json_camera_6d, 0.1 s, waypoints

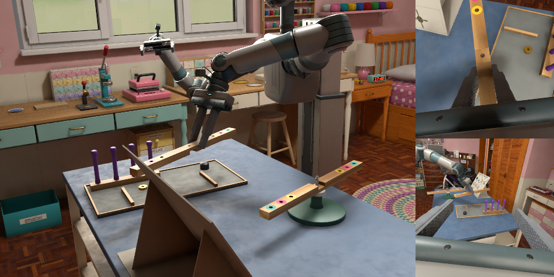R -231 -401 1940, 10 38 -92, -99 12 -6, 128. L -31 14 1280, -33 93 -18, -78 -16 61, 29. Base. Camera 548, -4 -96 -29
{"right": {"position": [-0.231, -0.401, 1.940], "rotation": [-0.086, -0.916, -0.391, -0.991, 0.119, -0.059], "gripper": 0.128}, "left": {"position": [-0.031, 0.014, 1.280], "rotation": [-0.535, -0.337, -0.774, -0.779, -0.156, 0.607], "gripper": 0.029}, "base": [0.000, 0.000, 0.000]}

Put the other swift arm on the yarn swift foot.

{"right": {"position": [-0.231, -0.401, 1.940], "rotation": [-0.085, -0.917, -0.390, -0.991, 0.118, -0.059], "gripper": 0.128}, "left": {"position": [0.039, 0.006, 1.228], "rotation": [-0.281, -0.312, -0.908, -0.949, -0.049, 0.311], "gripper": 0.019}, "base": [0.000, 0.000, 0.001]}
